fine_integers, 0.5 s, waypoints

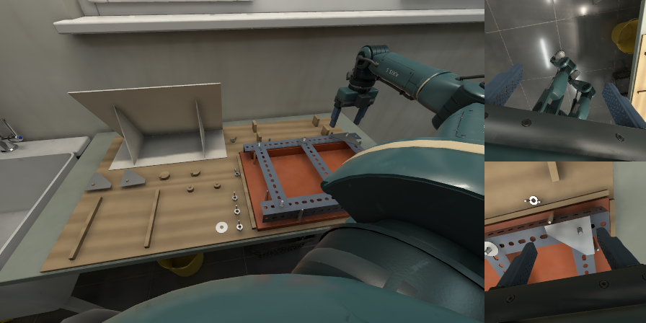R 319 -707 131, -1 -1 -100, -49 -87 1, 83. L 278 365 290, 1 0 -100, 62 -78 1, 110. Base. Head -39 43. Camera 93 -54 487, 57 -46 -68, -63 -78 0
31867,-70714,13101,30269,-7956,-49,8280,27775,36475,28991,29638,10336,130,11000,0,0,0,-6800,7504

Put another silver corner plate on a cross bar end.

31952,-70610,13223,30254,-7944,-76,8280,27815,36582,28921,29626,10332,109,11000,1399,4961,1,-6804,7503
